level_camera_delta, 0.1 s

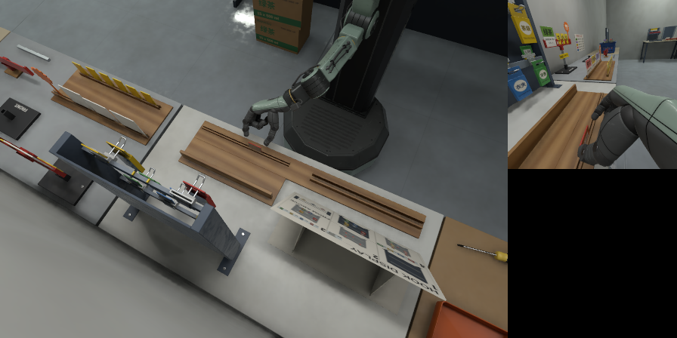R -68 930 526, -32 77 -56, -88 -2 48, 37, tips 20 17 149, 19 95 150, 8 53 90, -13 48 79. Base. Camera 997, -8 91 40, 100 8 0

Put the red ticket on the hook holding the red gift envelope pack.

R499503498500500500501t500499500i500501500m500500500r500500500 B500500500
